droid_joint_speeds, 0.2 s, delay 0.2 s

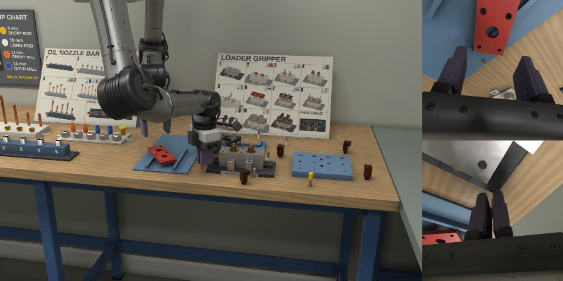R joints 16 28 -76 100 23 -77 32, 255 -94 40, 0 0 -100, 64 -77 0, 7. L joints -11 16 -71 112 -5 -93 17, 80 -3 91, 0 0 -100, -82 -58 0, 62. Torso joints 603. Base. Camera 500 -1310 573, -17 92 -36, 98 18 0

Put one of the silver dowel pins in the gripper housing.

[0.42, -0.23, 0.05, 0.05, 0.35, -0.42, -0.11, 1.00, 0.00, 0.00, 0.00, 0.01, 0.00, 0.00, 0.00, 0.34, -0.001, 0.000, 0.000, 0.00]
